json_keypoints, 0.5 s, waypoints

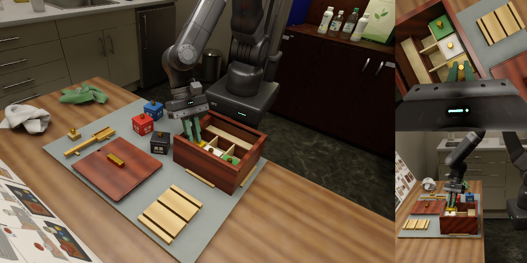R 506 26 100, 23 45 -87, 88 -47 -1, 14. Base. Camera 974 274 539, -70 -36 -61, -51 86 8
{"arm": {"points": [477.9, -27.2, 204.2, 490.6, 34.4, 100.5, 520.7, 18.2, 100.2]}, "base": [0.0, 0.0, 0.000]}

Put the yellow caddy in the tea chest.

{"arm": {"points": [476.6, -27.5, 201.2, 483.6, 36.9, 97.1, 527.0, 13.7, 97.4]}, "base": [-0.2, -0.3, 0.000]}
